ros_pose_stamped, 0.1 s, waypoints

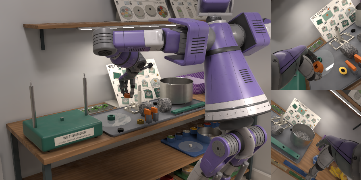R 380 -421 291, 0 0 -100, 99 14 0, 96, tips 15 -12 123, 21 106 124, 4 106 125, -13 107 122. L 408 236 184, 0 0 -100, -100 -7 0, 38, tips 15 -19 124, 24 -71 125, 7 -71 125, -10 -42 56. Base. Camera -909 1011 610, 82 -51 -26, -53 -85 0
right_pose: {position: {x: 0.3798, y: -0.4210, z: 0.2907}, orientation: {x: 0.655, y: 0.756, z: 0.001, w: 0.001}}
right_gripper: {position: 0.0960}
right_thumb: {thumb_x: 0.0150, thumb_y: -0.0121, thumb_z: 0.1231}
right_index: {index_x: 0.0211, index_y: 0.1057, index_z: 0.1242}
right_middle: {middle_x: 0.0039, middle_y: 0.1063, middle_z: 0.1253}
right_ring: {ring_x: -0.0126, ring_y: 0.1067, ring_z: 0.1216}
left_pose: {position: {x: 0.4082, y: 0.2359, z: 0.1836}, orientation: {x: 0.732, y: -0.682, z: 0.001, w: 0.001}}
left_gripper: {position: 0.0376}
left_thumb: {thumb_x: 0.0152, thumb_y: -0.0185, thumb_z: 0.1243}
left_index: {index_x: 0.0241, index_y: -0.0712, index_z: 0.1255}
left_middle: {middle_x: 0.0067, middle_y: -0.0711, middle_z: 0.1254}
left_ring: {ring_x: -0.0101, ring_y: -0.0422, ring_z: 0.0558}
base: {forward: 0.0000, left: 0.0000, turn_left: 0.000}

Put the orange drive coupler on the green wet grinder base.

right_pose: {position: {x: 0.3799, y: -0.4211, z: 0.2907}, orientation: {x: 0.660, y: 0.752, z: 0.000, w: -0.002}}
right_thumb: {thumb_x: 0.0149, thumb_y: -0.0120, thumb_z: 0.1231}
left_pose: {position: {x: 0.4024, y: 0.2943, z: 0.1816}, orientation: {x: 0.736, y: -0.677, z: -0.001, w: 0.001}}
left_gripper: {position: 0.0234}
left_thumb: {thumb_x: 0.0159, thumb_y: -0.0311, thumb_z: 0.1225}
left_index: {index_x: 0.0235, index_y: -0.0659, index_z: 0.1244}
left_middle: {middle_x: 0.0066, middle_y: -0.0652, middle_z: 0.1235}
left_ring: {ring_x: -0.0101, ring_y: -0.0423, ring_z: 0.0557}
base: {forward: -0.0001, left: 0.0001, turn_left: 0.000}
